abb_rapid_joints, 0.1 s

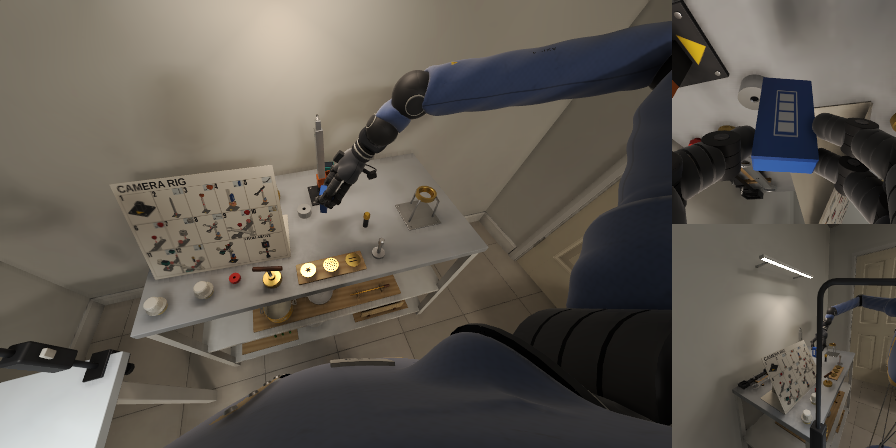R joints 109 54 -114 128 -43 3 1, 646 -102 159, 16 53 -83, -96 29 0, 39, tips 0 -31 176, 15 31 178, -15 31 178. Torso joints 629. Base. Camera 129 -23 658, 61 -13 -78, -22 -98 0
MoveAbsJ [109.2,53.7,-114.4,128.4,-42.7,3.1,1.4], vmax, fine, tool0;
g_MoveTo 39.4;
Set_thumb [0.0,-30.8,176.0];
Set_index [15.2,31.1,177.6];
Set_middle [-15.2,31.1,177.9];
Set_torso [629.0];
Set_base [0.0,0.0,0.0];

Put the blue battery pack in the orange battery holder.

MoveAbsJ [110.7,54.3,-114.4,121.9,-44.5,12.3,-7.6], vmax, fine, tool0;
g_MoveTo 24.8;
Set_thumb [0.0,-4.1,166.2];
Set_index [15.2,9.2,170.7];
Set_middle [-15.2,9.2,171.0];
Set_base [-0.1,-0.1,0.0];
